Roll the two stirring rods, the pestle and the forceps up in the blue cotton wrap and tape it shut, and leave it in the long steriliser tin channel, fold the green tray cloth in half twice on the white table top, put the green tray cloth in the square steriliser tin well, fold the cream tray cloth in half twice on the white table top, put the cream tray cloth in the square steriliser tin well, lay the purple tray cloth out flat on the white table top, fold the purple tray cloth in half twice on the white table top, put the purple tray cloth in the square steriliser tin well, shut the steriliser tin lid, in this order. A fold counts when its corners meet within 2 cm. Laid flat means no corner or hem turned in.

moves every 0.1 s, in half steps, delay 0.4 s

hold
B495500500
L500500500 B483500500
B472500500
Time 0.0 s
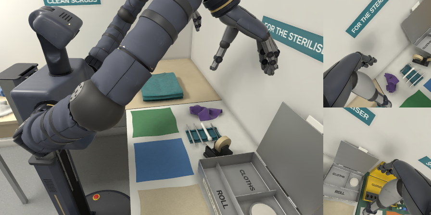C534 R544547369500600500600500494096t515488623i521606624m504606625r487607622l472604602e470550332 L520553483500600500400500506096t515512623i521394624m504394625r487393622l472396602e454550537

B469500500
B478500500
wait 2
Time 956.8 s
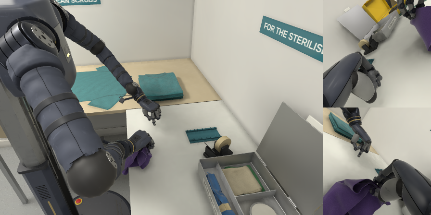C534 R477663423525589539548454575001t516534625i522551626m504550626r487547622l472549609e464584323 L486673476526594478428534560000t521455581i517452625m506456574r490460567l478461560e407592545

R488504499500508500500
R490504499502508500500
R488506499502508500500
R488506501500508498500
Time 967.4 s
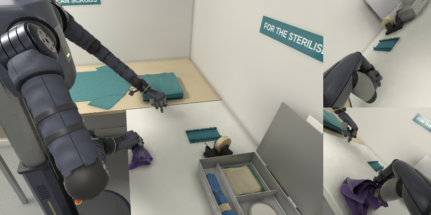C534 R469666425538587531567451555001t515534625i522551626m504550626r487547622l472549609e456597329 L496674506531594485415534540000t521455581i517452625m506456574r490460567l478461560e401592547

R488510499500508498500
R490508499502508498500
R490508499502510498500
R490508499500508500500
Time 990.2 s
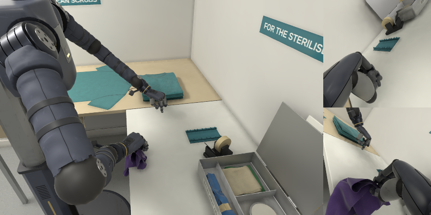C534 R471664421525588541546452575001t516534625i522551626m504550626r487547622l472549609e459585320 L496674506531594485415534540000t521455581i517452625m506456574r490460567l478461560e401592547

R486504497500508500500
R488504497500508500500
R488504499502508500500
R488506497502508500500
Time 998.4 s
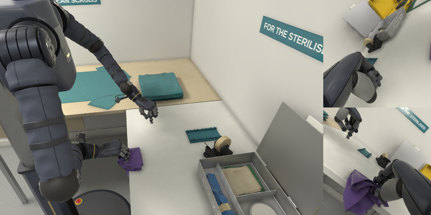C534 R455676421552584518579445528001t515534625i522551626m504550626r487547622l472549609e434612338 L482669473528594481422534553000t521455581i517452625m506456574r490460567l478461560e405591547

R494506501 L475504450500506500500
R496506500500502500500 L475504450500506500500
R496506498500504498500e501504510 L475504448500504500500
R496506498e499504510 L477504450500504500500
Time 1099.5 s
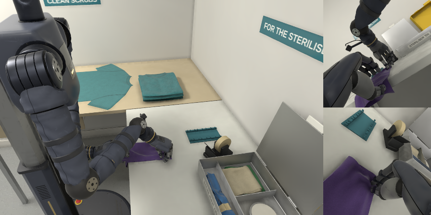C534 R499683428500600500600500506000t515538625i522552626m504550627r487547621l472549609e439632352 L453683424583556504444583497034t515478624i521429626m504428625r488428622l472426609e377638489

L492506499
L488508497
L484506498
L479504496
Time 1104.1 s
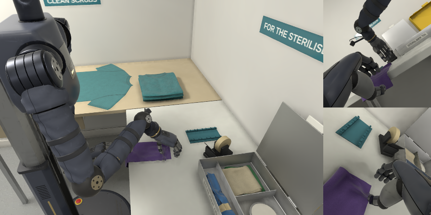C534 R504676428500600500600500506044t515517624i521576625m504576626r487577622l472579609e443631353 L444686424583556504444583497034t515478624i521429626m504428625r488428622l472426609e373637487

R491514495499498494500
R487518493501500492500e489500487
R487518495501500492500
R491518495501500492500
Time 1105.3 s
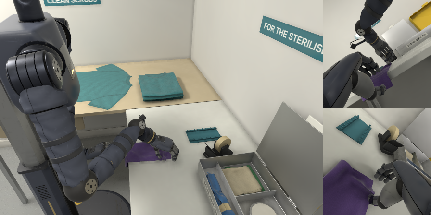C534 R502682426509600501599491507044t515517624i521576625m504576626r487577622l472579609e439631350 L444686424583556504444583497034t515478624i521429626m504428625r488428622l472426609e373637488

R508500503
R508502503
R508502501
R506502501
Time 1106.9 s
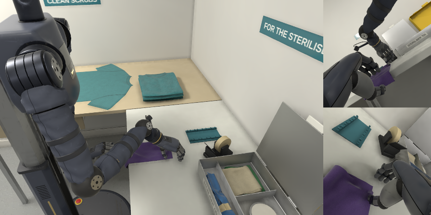C534 R509683428509600501599491507044t515517624i521576625m504576626r487577622l472579609e442631354 L444686424583556504444583497034t515478624i521429626m504428625r488428622l472426609e373637488

R502478502
R502480502
R502482500
R502488500
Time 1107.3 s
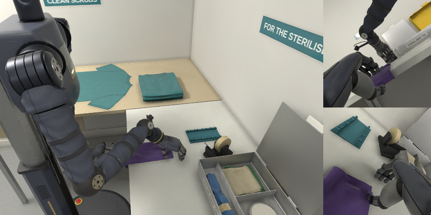C534 R510682428509600501599491507044t515517624i521576625m504576626r487577622l472579609e443631354 L444686424583556504444583497034t515478624i521429626m504428625r488428622l472426609e373637488

hold
hold
hold
R494502503500498502500t500509500i500492501m500491500r500491500l500491500
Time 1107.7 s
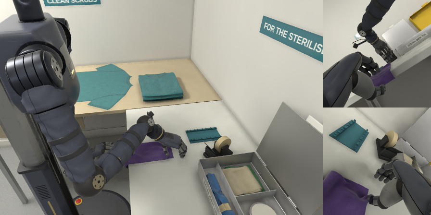C534 R511678428509600501599491507044t515517624i521576625m504576626r487577622l472579609e444631354 L444686424583556504444583497034t515478624i521429626m504428625r488428622l472426609e373637488

R488502503500496504500t500503500i500500501m500499500r500494500l500494500e506496495
R486502503498494504500t501507499i500497500m500498499r500494500l500494500
R488500505498494504500t500504500i500494500m500494500r500495500l500496500
R488502505500494504500m500495500l500495500
R488502505500494504500t500503500i500494500m500495500
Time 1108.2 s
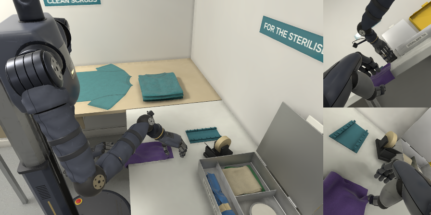C534 R510678428508600501599492507041t515519624i521575625m504575626r487575622l472577609e444631354 L444686424583556504444583497034t515478624i521429626m504428625r488428622l472426609e373637488

R486502505499496506500t500501500
R486502503499496506500t500505499i500496499m500497499
R488502505498494504500t500501500i500499500m500499500
R490502503500494504500t500505499i500497499m500498500
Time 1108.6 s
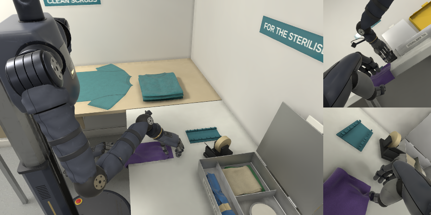C534 R507678429505600501599495512028t515525624i521568626m504568626r487567622l472569609e445630353 L444686424583556504444583497034t515478624i521429626m504428625r488428622l472426609e373637488

R494500503t500499500i500502500m500500501
hold
Rt500498501
hold
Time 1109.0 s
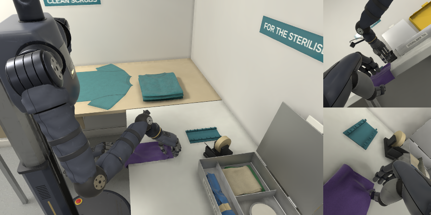C534 R505678430501600500599499516021t515529624i521564625m504566625r487566622l472568609e445630353 L444686424583556504444583497034t515478624i521429626m504428625r488428622l472426609e373637488

Rm500500499
hold
hold
R498506500
R498512500
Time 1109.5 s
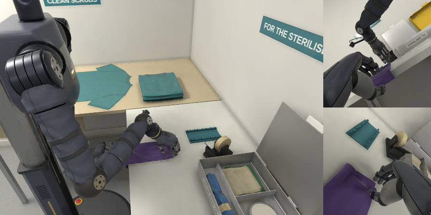C534 R504678431500600501599500517023t515528624i521566625m504566626r487566622l472568609e445630352 L444686424583556504444583497034t515478624i521429626m504428625r488428622l472426609e373637488

R498516500
R500514500
R498514500
R496512500
R494508501
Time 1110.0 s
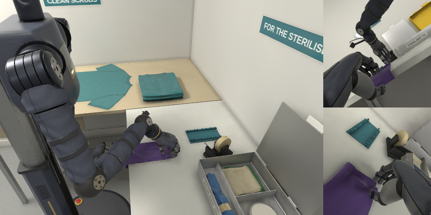C534 R504680431500600500599500517023t515528625i521566625m504566625r487566622l472568609e444630352 L444686424583556504444583497034t515478624i521429626m504428625r488428622l472426609e373637488

R494502501
R494500499
R492500499
R492500499
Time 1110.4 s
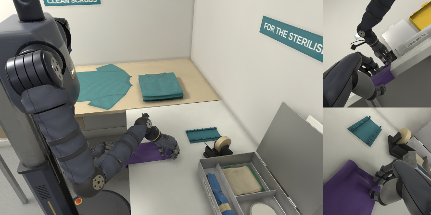C534 R503683431500600500599500517023t515528625i521566625m504566625r487566622l472568609e443631353 L444686424583556504444583497034t515478624i521429626m504428625r488428622l472426609e373637488

R492500499
R492500497
R492500497
R492500499
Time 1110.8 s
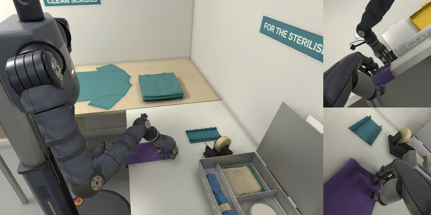C534 R501683430500600501599500517023t515528625i521566625m504566625r487566622l472568609e442631352 L444686424583556504444583497034t515478624i521429626m504428625r488428622l472426609e373637488

R492502499
R494502499
R494502499
R494502499
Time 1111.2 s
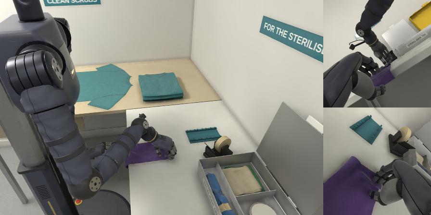C534 R500683430500600501599500517023t515528625i521566625m504566625r487566622l472568609e441631352 L444686424583556504444583497034t515478624i521429626m504428625r488428622l472426609e373637488

R494502499
R494502499
R494502499
hold
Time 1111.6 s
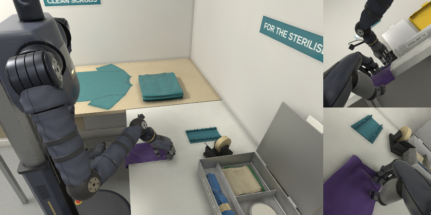C534 R498684430500600501599500517023t515528625i521566625m504566625r487566622l472568609e440631351 L444686424583556504444583497034t515478624i521429626m504428625r488428622l472426609e373637488

hold
hold
hold
R498502500i500499500
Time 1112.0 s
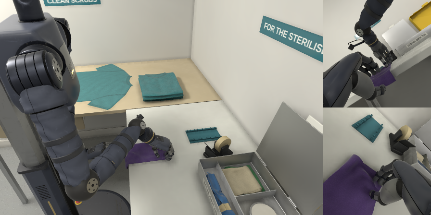C534 R497684430500600501599500517022t515528624i521566625m504566625r487566622l472568609e439631351 L444686424583556504444583497034t515478624i521429626m504428625r488428622l472426609e373637488

R498504500
hold
Rt500499500
Rm500500501
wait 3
R500504500t500489500i500509500m500509500r500508500l500509500
R502504500t500479500i500520500m500519500r500512500l500514500
R504504502t500477499i500522499m501522499r500512500l501512500
R506504501t500481499i500518499m501518499r500509500l501507500
R508504501t500488499i500511499l500504500
R508502501t500496500i500502500m500503500r500501500l499500500
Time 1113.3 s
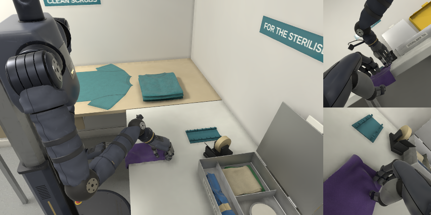C534 R497684430500600501599500517029t515525624i521568625m504569625r487570622l472572609e439631351 L444686424583556504444583497034t515478624i521429626m504428625r488428622l472426609e373637487

R506500501t500509501i500493501m499496501r500498500
R506500501t500515501i500489501m499493501l500498500
R508500501t500504501i500495501m499497501r500502500l500502500
R508502501t500501500m500499500r500502500l500502500
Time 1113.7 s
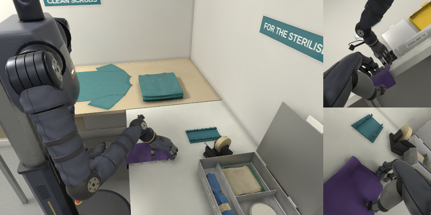C534 R498684430500600500599500517071t515503623i521590624m505590624r487581622l473583609e440631351 L444686424583556504444583497034t515478624i521429626m504428625r488428622l472426609e373637487

R508502501t500504500i500498500m500499500r500498500l500498500
R506502501t500510499i500495499m500497499
Rm500497500
R502502500t501509499i500496500m500497500r500497500l500497500
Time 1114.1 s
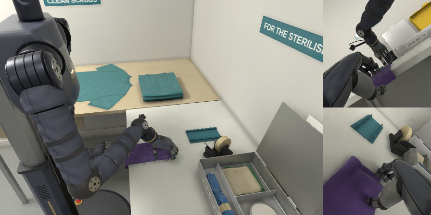C534 R499684430500600500599500517057t515511625i521582626m504585625r487580622l472583609e441631352 L444686424583556504444583497034t515478624i521429626m504428625r488428622l472426609e373637488

Rt501504500i500497500m500497500r500496500l500496500
Rl500496500
Rm500497500r500496500l500496500
Rt500500501i500499500
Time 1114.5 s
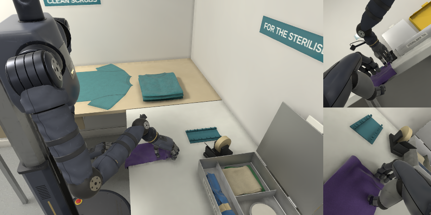C534 R500684430500600500599500517047t515518624i521578625m504582625r487578622l472580609e441631352 L444686424583556504444583497034t515478624i521429626m504428625r488428622l472426609e373637488

R500500500t500499500 L500500502
R500492500t500497500i500502500m500501500r500503500l500503500e508496497 L495496511500504502500
R500484500t500492500i500507500m500505500r500509500l500509500 L490494519500506504500
R500476502t500490500i500510500m500507500r500513500l500512500 L487492526501506506500
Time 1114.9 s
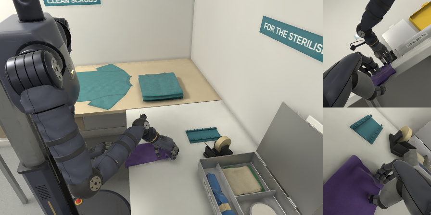C534 R501684430500600501599500517042t515520624i521575625m504579625r487573622l472575609e441631352 L444686424583556504444583497034t515478624i521429626m504428625r488428622l472426609e373637488

R498474500l501508500 L485490530499508506500
R498472498t500495500 L486488540499510508500
R496472498500500498500l500502500 L489486549501512512500
R492478499500500496500 L495482565502514516500e496470597
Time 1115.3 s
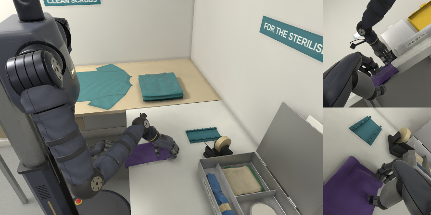C534 R501682430500600501599500517050t515515624i521579625m504581625r487578622l472580610e442631352 L443685426581558502442581499034t515478624i521429626m504428625r488428622l472426609e372637492

R486486499499500494500 L502478576502516518500
R484488500501500494500 L504476582502516520500
R484488498501500494500 L504476582502516520500
R483488496501500494500 L506476582504516518500
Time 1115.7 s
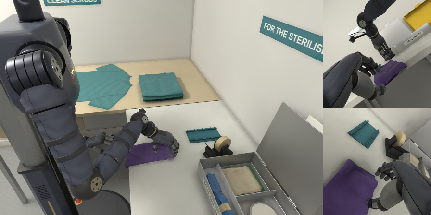C534 R500676430501600501599499517061t515508624i521585625m504585625r487585622l473587609e443630351 L440682436576565496435576504034t515478624i521429626m504428625r488428622l472426609e369633506

R481488496501500494500 L510476581504514518500
R472490497501500492500 L526480578502514518500
R460492498503500488500 L544484574504512516500
R448496499503500486500e464502484 L562490570503510514500
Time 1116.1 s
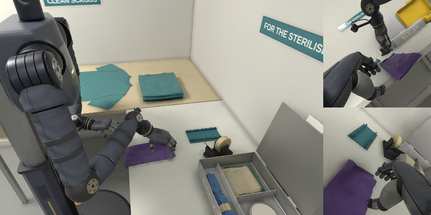C534 R497673430506600501598494517062t515508624i521585625m504585625r487585622l472588609e440630349 L440677454564576488426565514034t515478624i521429626m504428625r488428622l472426609e369623529

R441498498502500484500 L571494563503510512500
R439498498502500484500 L577494560503508510500e540466532
R439496498502500484500 L577494560503508510500
R440496500504500483500 L577494562505508510500
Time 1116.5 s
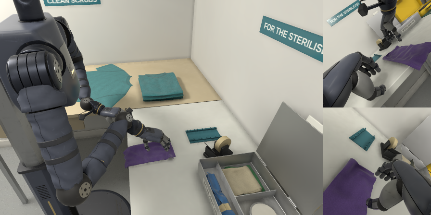C534 R490671429514599503598486517062t515508624i521585625m504585625r487585622l472588609e435631347 L447674470553584485420555524034t515478624i521429626m504428625r488428622l472426609e371608546

R440498500504500483500 L575494563505508510500
R439498498502500484500e461496490 L575494561503508510500
R439500498502500484500e465496492 L575494561503508510500
R439508498504500481500e461494494 L572496553503508510500
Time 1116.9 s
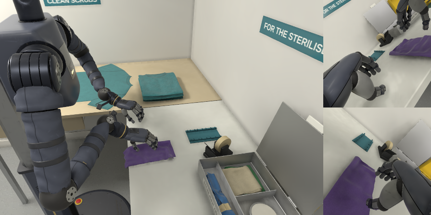C534 R477670429526596505595473516062t515508624i521585625m504585625r487585622l472588609e425631343 L464673484544588484417547531034t515478624i521429626m504428625r488428622l472426609e380601553

R438518498504500478500e460496498 L563498544503506508500
R439526498504500478500e466498502 L545500531503502506500
R443532498504500478500e473500507 L530502519502500504500
R448534499504500478500 L525502511502500502500
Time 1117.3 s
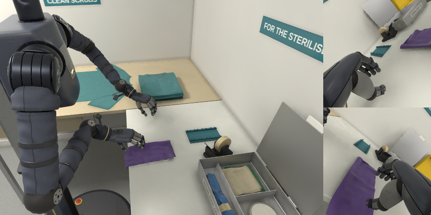C534 R464669429539592507591461516062t515508624i521585625m504585625r487585622l472588609e415630341 L480672497537592483416540537034t515478624i521429626m504428625r488428622l472426609e389595556

R452534499504500478500 L525502509502500502500
R454534499504500478500 L525502509
R458532498504500479500 L523502510502500502500
R466526498503500486500 L517502508
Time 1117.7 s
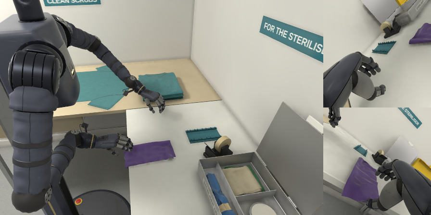C534 R451675429554583509582445514062t515508624i521585625m504585625r487585622l472588609e408630341 L490672503533593484416536539034t515478624i521429626m504428625r488428622l472426609e398592557

R476518498501500490500 L511500505
R488508499 L504502502
L502500500
hold
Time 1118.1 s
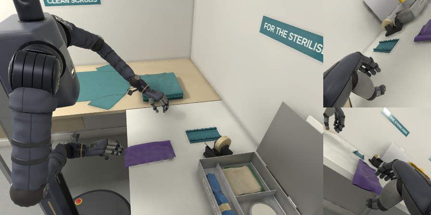C534 R442682429567573512572432512062t515508624i521585625m504585625r487585622l472588609e403631346 L495672505531594485415535540034t515478624i521429626m504428625r488428622l472426609e403591556

hold
R500500500
R500502500502500500500t500505500i500495500m500496500r500496500l500496500
R504504500502498496500t500506500m500495500r500495500
R508504499501498492500l500496500
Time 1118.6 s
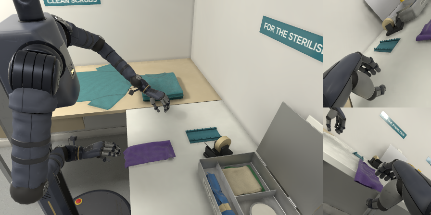C534 R440683429570571512570429512062t515508624i521585625m504585625r487585622l472588609e402631348 L496673506531594485415535540034t515478624i521429626m504428625r488428622l472426609e404591556

R510506499503498490500t500504500i500498500m500499500r500497500l500498500
R510506501503498490500t500501500m500499500
R512506501503498490500t500503500i500498500
R512508501503498490500t500499500i500500501m500500501
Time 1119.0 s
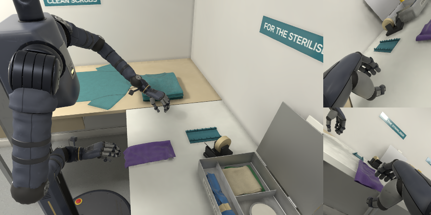C534 R440684429571569513568428512053t515512624i521581625m504581625r487582622l472584610e402632349 L496673506531594485415535540034t515478624i521429626m504428625r488428622l472426609e404591556

R512508499503498490500t500499500m500499500
R512506499501498490500t500499500
R512508499501498488500
R510508501503496488500i500500499
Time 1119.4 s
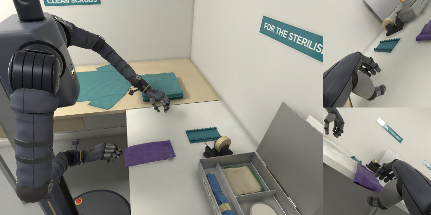C534 R443685429576563515562422512049t515515624i521579625m504580625r487580622l473582610e404633350 L496673506531594485415535540034t515478624i521429626m504428625r488428622l472426609e404591556

R510508501503498490500
R512506501503498490500
R512506499503498490500
R512508499501498490500
